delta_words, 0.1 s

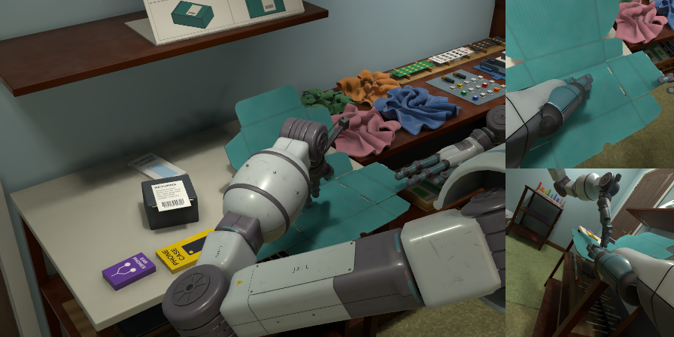R 472 959 1418, -37 92 -13, -87 -39 -30, 34, tips 72 128 92, 37 175 123, 6 189 126. L 194 865 1224, 60 78 -18, 40 -48 -78, 34, tips 72 -128 92, 38 -177 120, 7 -187 129. Base. Camera 1732, -1 52 85, 100 2 0

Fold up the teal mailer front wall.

R right 11 down 15 near 18 ccw 1 tipleft 1 open 1i500504495m501500500 L right 3 down 12 near 6 tipnear 6 tipright 4 close 15i500500500m485516513 B500500500
